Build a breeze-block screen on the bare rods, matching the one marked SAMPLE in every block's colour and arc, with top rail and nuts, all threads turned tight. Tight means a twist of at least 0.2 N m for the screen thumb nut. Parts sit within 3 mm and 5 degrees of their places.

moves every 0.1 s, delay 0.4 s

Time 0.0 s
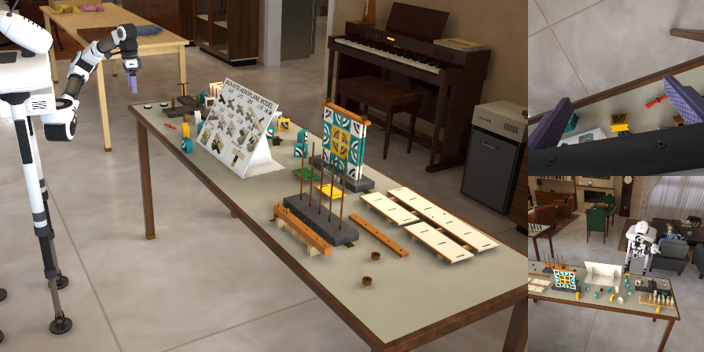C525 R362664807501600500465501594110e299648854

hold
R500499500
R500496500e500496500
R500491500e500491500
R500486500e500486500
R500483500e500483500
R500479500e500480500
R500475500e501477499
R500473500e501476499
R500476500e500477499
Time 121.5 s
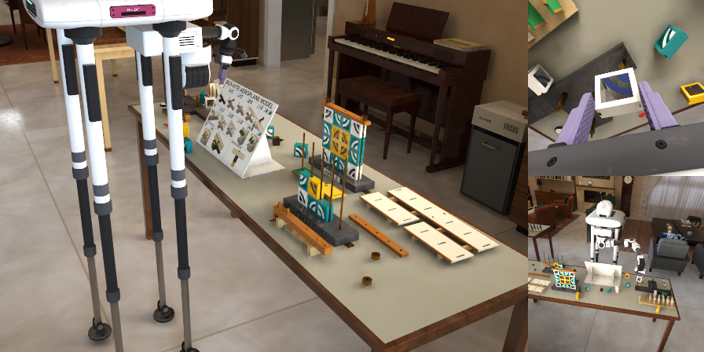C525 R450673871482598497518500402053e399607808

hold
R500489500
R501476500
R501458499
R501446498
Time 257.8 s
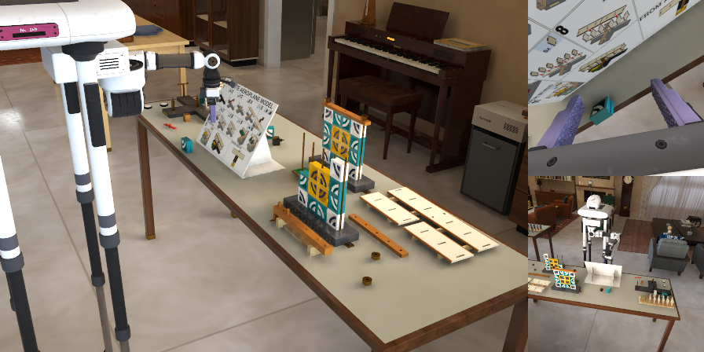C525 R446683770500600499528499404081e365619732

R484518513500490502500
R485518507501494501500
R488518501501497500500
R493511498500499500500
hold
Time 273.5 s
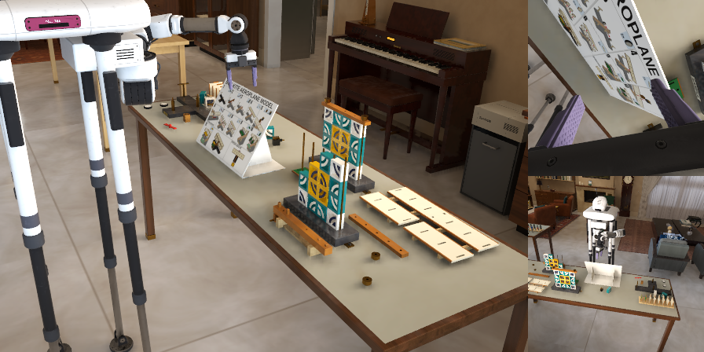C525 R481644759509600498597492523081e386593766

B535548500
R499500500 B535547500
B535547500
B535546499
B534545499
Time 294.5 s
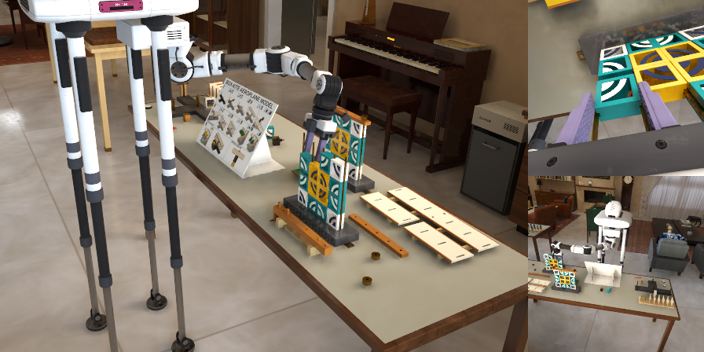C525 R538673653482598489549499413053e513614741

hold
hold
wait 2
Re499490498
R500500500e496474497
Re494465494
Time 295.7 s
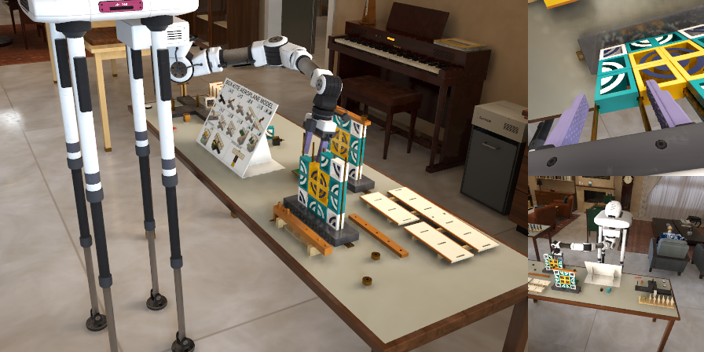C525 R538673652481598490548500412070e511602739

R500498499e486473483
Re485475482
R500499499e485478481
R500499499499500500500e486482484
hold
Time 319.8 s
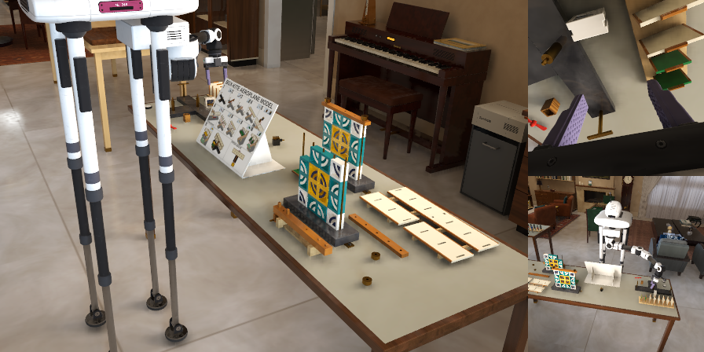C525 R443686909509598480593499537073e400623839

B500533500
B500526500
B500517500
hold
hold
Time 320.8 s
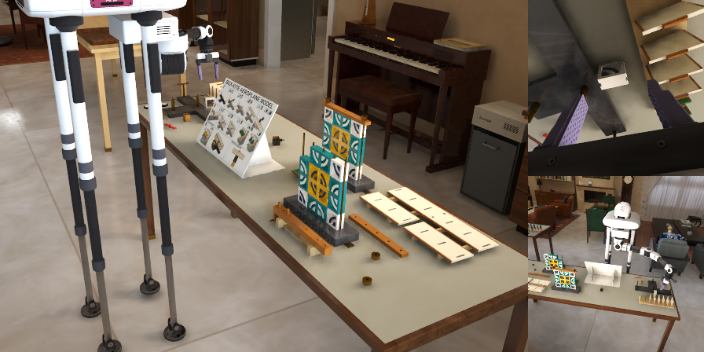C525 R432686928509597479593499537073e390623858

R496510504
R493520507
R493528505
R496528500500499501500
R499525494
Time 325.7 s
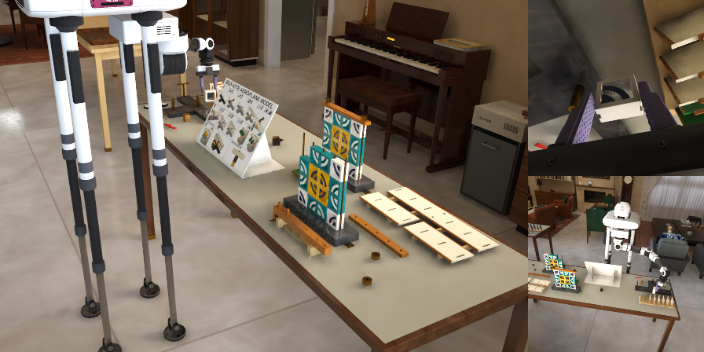C525 R433696915508598480595500533053e378626854

R514448457500510500500
R514447457500510499500
R514448457500510500500e493475492
R515448457500510500500
R516449456500510500500
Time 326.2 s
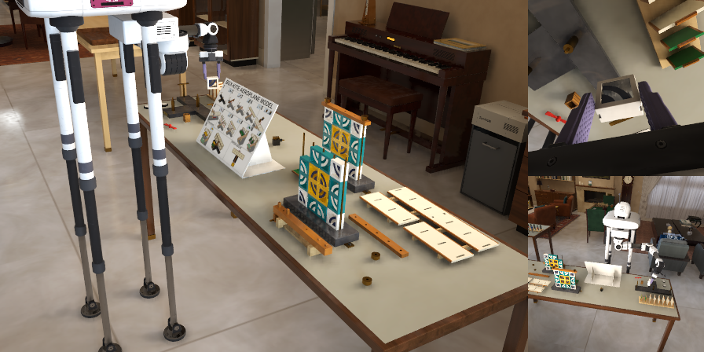C525 R440670895504598481599499517053e369613849

R516452453500511500500
R517457449500512500500
R519466444500513500500
R520475440500514500500
R521485437499514500500
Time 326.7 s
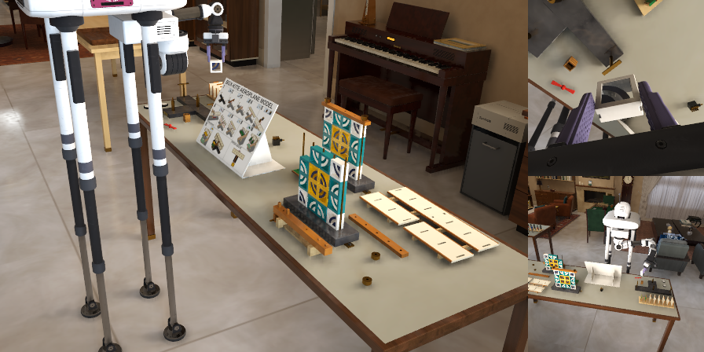C525 R446647875502598483600499501053e366600845

R522492435499515500500
R522497435499515500500
R523498434500515500500e526491509
R522499434500515500500e532492511
R523500434499515500500e539488510
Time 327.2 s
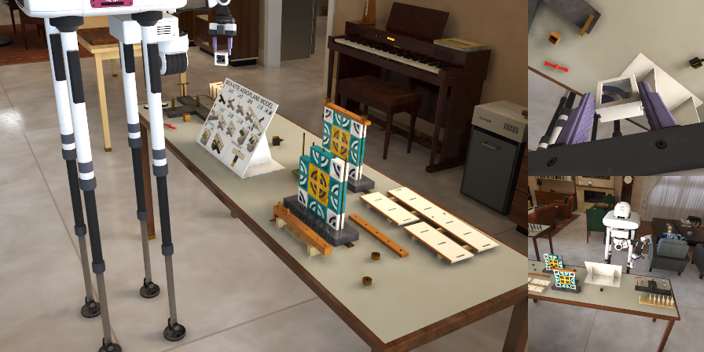C525 R456636845497599484597499478053e370591844

R522500434499515501500e549497516
R522499434499515501500e558500516
R523499434499515500500e569508517
R523499434499515500500e574502509
R522500433498515500500e582506503
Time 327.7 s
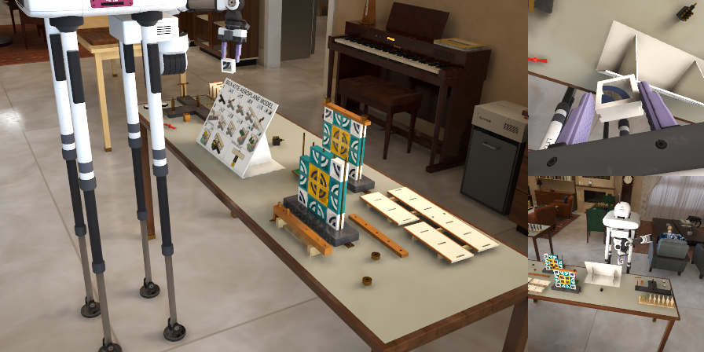C525 R466635812492599486588501453053e387586849

R522500433498515501500e584501493
R523500433498515501500e589508486
R523499434498515501500e586504475
R522499434498515500500e578500467
R520499438498514500500e573507463
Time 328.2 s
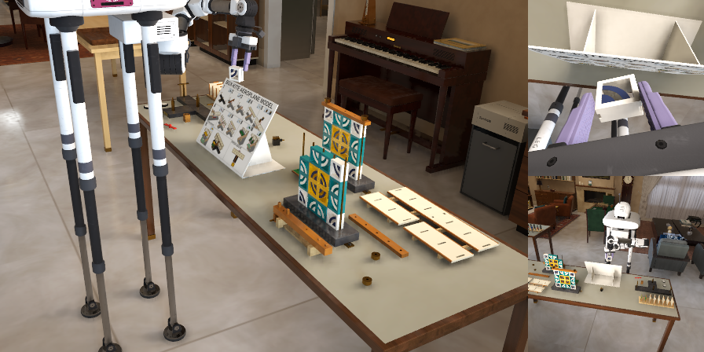C525 R477636779487598488573501432053e425588852

R516499448498511500500e560512466
R513500462498508501500
R509500476499505500500
R505499485499503500500
R503499490499502500500
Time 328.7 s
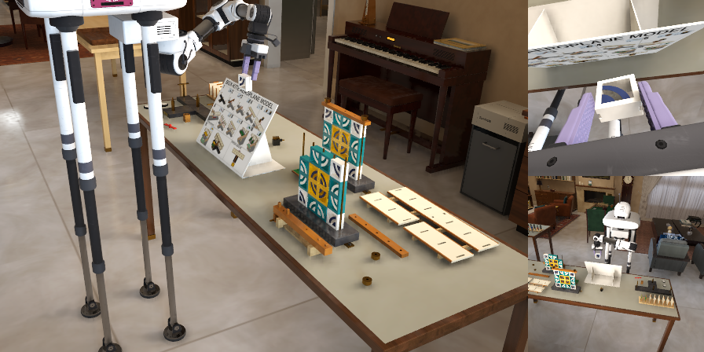C525 R487635749482598490554501416053e463591837

R503499492499502500500
R502500494
hold
hold
hold
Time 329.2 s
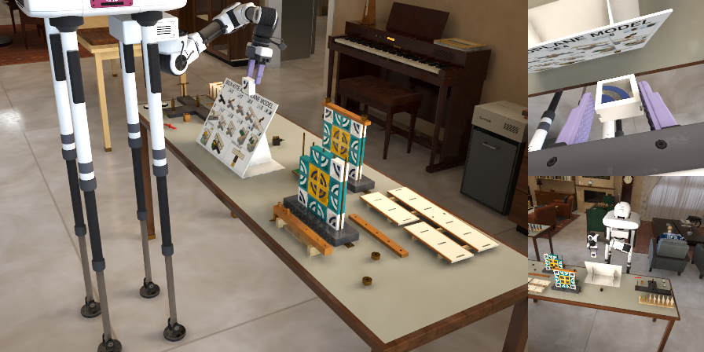C525 R490635740481598489549500413053e470590830

B500499500
B500496500
B500492500
B500487500
B500482500
B500478500
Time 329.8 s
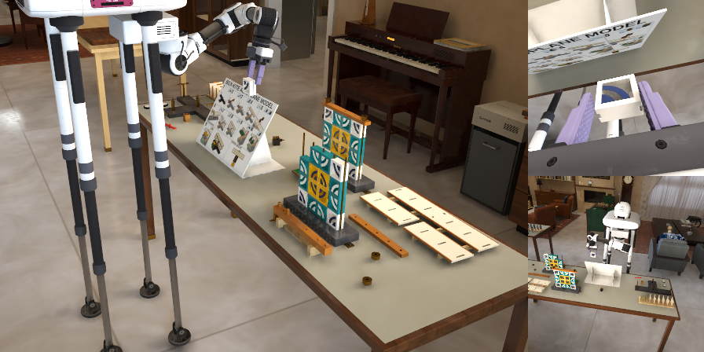C525 R490635740482598489549500413053e471590829

B500474500
B500471500
B500468500
B500464500
B500461500
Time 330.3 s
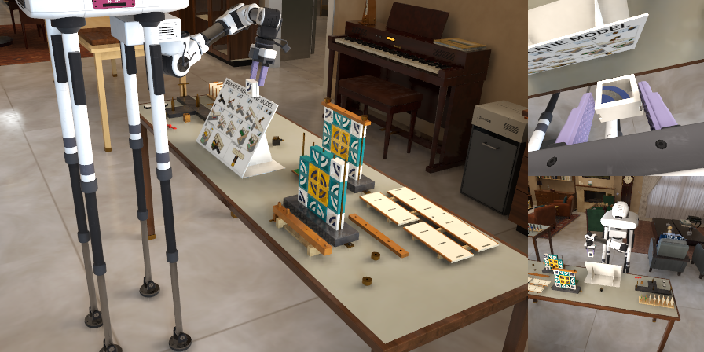C525 R494635732482598489549500413053e475590821

B500459500
B500457500
B500455500
B500454501
B500453501
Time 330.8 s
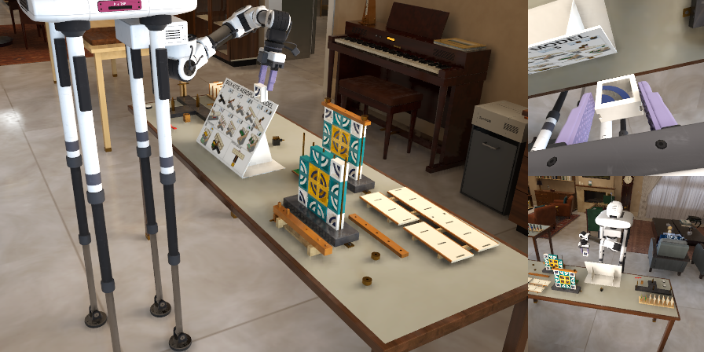C525 R502635717482598489549500413053e484590805

B500453500
B500453500
B500453500
B500454500
B500455500
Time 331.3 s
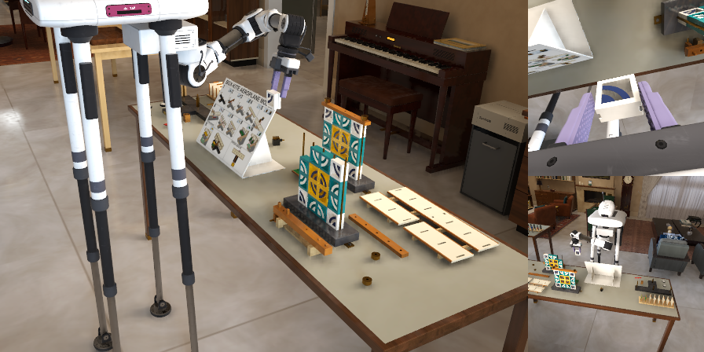C525 R514635697482598489549500413053e496590785

B500457500
B500460500
B500463500
B500465500
B500468500
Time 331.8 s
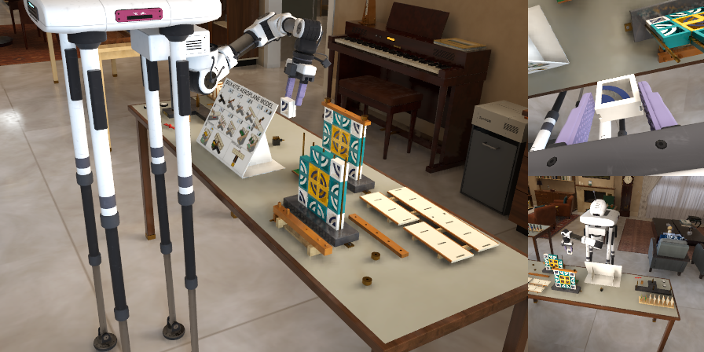C525 R526635675481598489549500413053e507590765

B500472500
B500476500
B500480500
B500484500
B500489500
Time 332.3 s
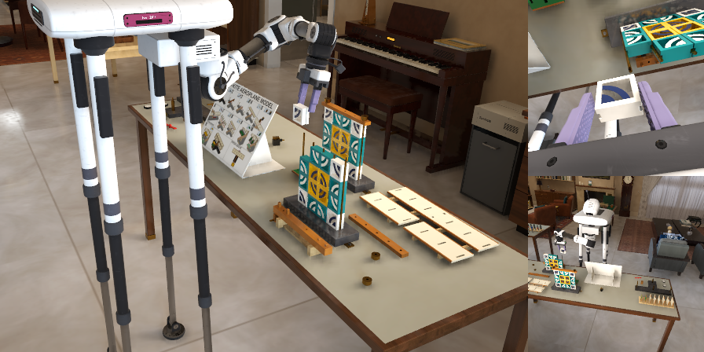C525 R534635661481598489549500413053e515590750

B500493500
hold
hold
hold
R501504499
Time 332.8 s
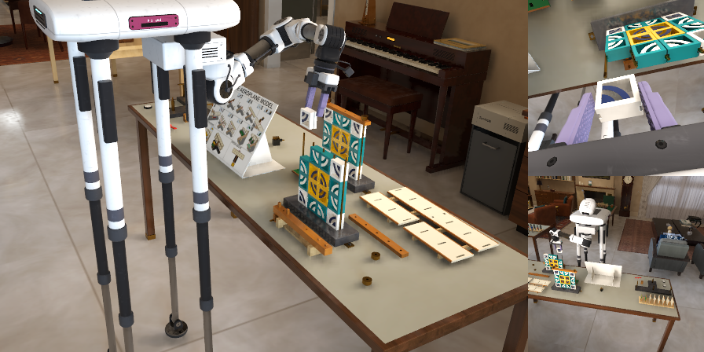C525 R538635654481598489549500413053e519590744

R502508498
R502512498
R501512499
R500508500
R500503500
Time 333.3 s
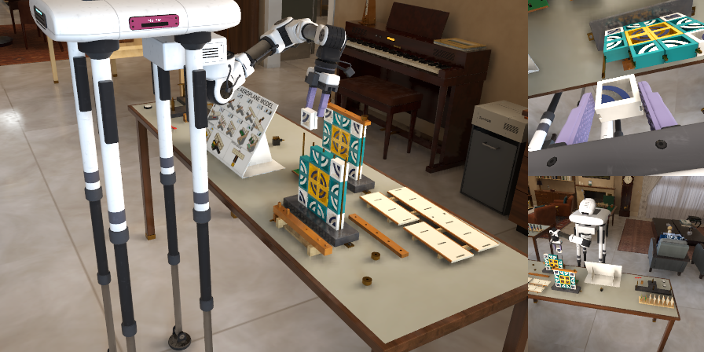C525 R538636654481598489549500413053e519591743

hold
hold
R500502499
R500505498
R499506498
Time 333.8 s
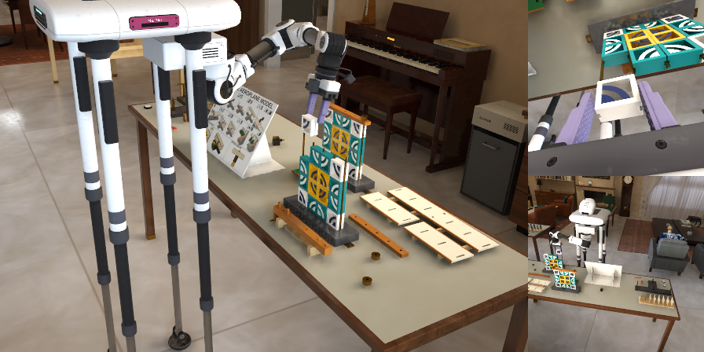C525 R539640653481598489549500413053e520592743

R500506499
R500506500
R500508500
R500508500
R500507500
R500505500
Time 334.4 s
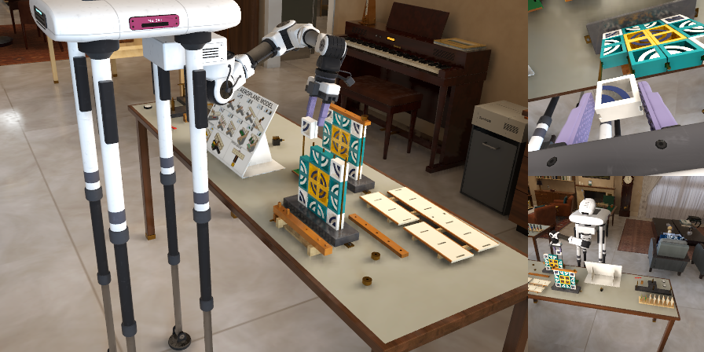C525 R539643652481598489549500413053e521593743

R501504499
R501503500
R500503500
hold
hold
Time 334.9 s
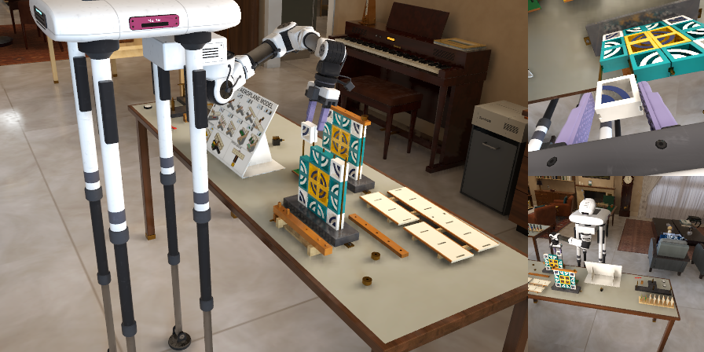C525 R538646652481598489549500413053e521594744

hold
R500502501501500500500
R500504501
R500508501
R500512500
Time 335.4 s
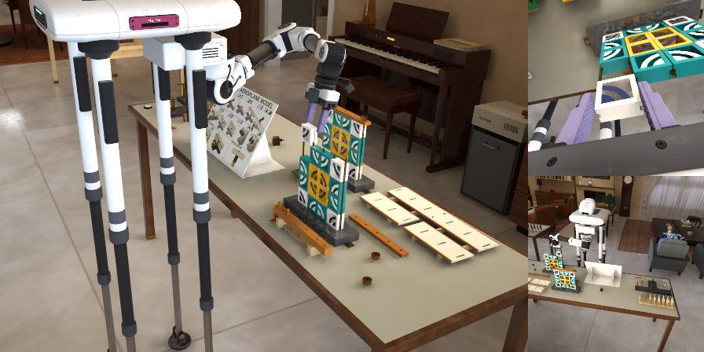C525 R538647652481598489549500413053e521595744

R500517500
R501519499
R501518499
R500515500
R500509500
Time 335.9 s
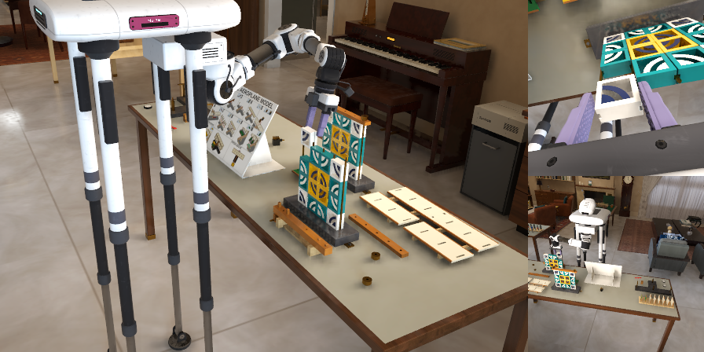C525 R538653653481598490549500413053e522596744

hold
R500501500500500500500
hold
hold
R500502500501500500517
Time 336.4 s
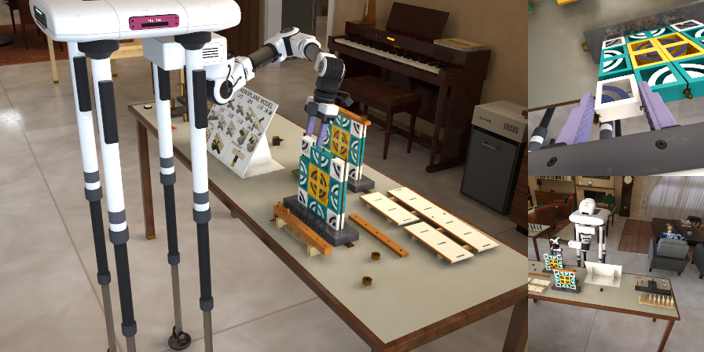C525 R538658652481598489549500413053e522599744

Re502504500
hold
hold
R500502500500500500500
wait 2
R500501499
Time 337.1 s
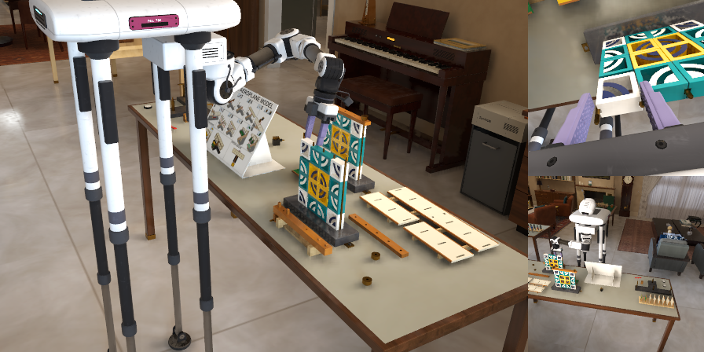C525 R538658653482598489549499413070e522600744

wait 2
R510497500500503500480
R521493498499508499500
R529491491499515497500
R532493483498523495500
R537496472497532493500
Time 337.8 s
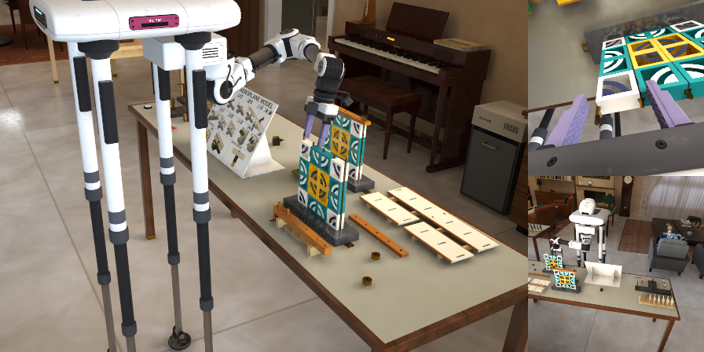C525 R541657653482598489546499411070e523600744

R541499463497539492500
R545503457497544492500
R546509454498546492500
R544521456499545492500
R540532459499542493500
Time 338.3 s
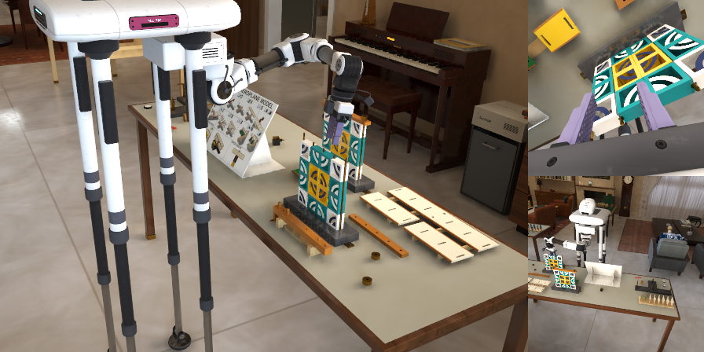C525 R557655642486599493505493400050e534602731

R535544466500536494500
R530551471500530495500
R524554478500523496500
R519551482500518497500
R514543488500514498500
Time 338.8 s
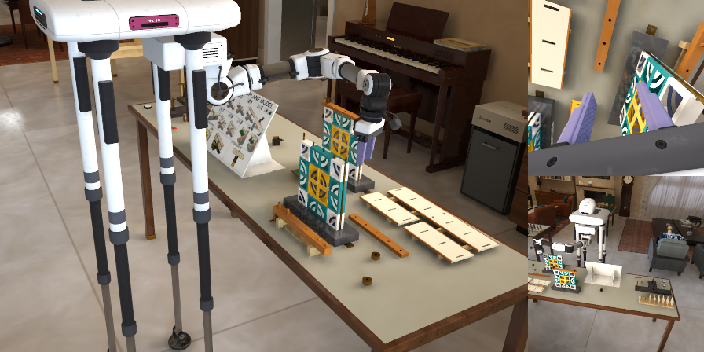C525 R578667621494600498435495424050e546611705

R510535491500510498500
R508530494500507498500
R506527494500506498500
R504526496500504499500
R503522498500502499500
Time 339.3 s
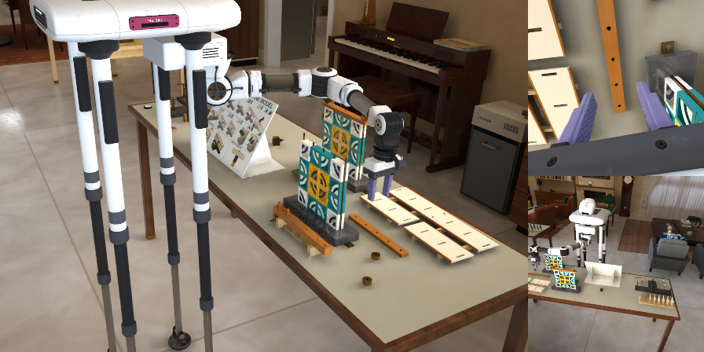C525 R586691613498600500415498447050e549623694

R501514499500501500500
hold
hold
hold
hold
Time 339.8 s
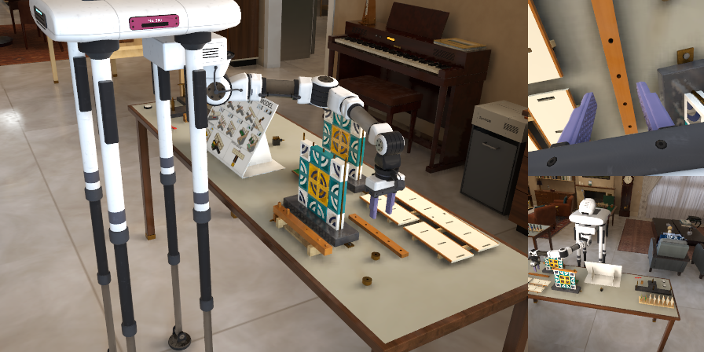C525 R588703611500600501412500453050e549629691

R500509500500500500494
R499519501
R498526501500500499500
R498527501
R498523501
R499519501
R500517500
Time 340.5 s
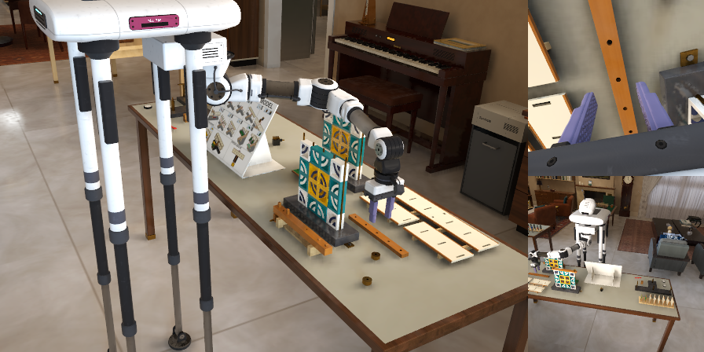C525 R588707611499600500412500453044e549632690

R500515500
R500509500
hold
hold
R500500500500501500460
